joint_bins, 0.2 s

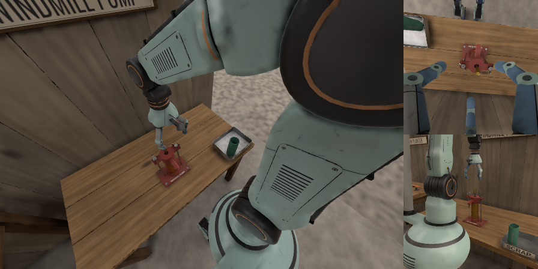R joints -9 -4 117 -1 61 -56, 351 56 385, 0 0 -100, 40 91 0, 100, tips 0 -58 147, 50 29 146, -50 29 146. Torso joints 292. Base. Camera 29 162 796, 47 -39 -79, -64 -77 0

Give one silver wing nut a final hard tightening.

done
